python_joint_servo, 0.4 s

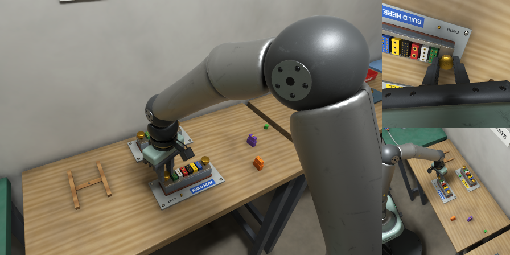R joints -19 27 -6 107 4 47 -9, 515 124 76, 0 0 -100, -35 94 0, 24. Torso joints 495. Camera 83 303 632, 66 -40 -64, -49 -87 3
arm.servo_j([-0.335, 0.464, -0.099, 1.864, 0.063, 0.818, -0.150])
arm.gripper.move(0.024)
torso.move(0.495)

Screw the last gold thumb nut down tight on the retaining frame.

arm.servo_j([-0.523, 0.482, -0.334, 1.867, 0.203, 0.821, 0.631])
arm.gripper.move(0.000)
